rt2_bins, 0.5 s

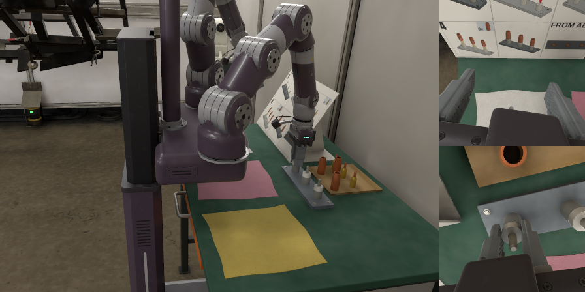R 368 58 874, 0 0 -100, -1 -100 0, 26. L 295 367 1076, 47 3 -88, -12 -99 -9, 94. Base. Camera -97 -981 1414, 17 90 -41, 99 -16 4

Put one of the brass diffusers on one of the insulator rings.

0 128 128 140 128 128 128 144 128 128 128 128 128 128 0 128 128 128
